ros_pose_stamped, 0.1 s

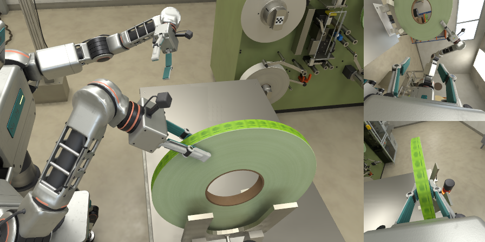R 691 -432 1481, 80 -4 -59, -2 -100 4, 30. L 645 37 1402, -24 -95 -21, -38 -11 92, 88. Camera 562 -918 2045, 12 71 -69, 99 -15 2
right_pose: {position: {x: 0.6905, y: -0.4324, z: 1.4808}, orientation: {x: 0.892, y: 0.001, z: 0.451, w: 0.022}}
right_gripper: {position: 0.0296}
left_pose: {position: {x: 0.6447, y: 0.0372, z: 1.4021}, orientation: {x: 0.743, y: -0.230, z: 0.033, w: 0.628}}
left_gripper: {position: 0.0880}

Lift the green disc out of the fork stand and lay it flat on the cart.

right_pose: {position: {x: 0.6898, y: -0.3671, z: 1.4778}, orientation: {x: 0.888, y: 0.043, z: 0.449, w: 0.087}}
right_gripper: {position: 0.0198}
left_pose: {position: {x: 0.6591, y: 0.0329, z: 1.3921}, orientation: {x: 0.765, y: -0.188, z: 0.037, w: 0.615}}
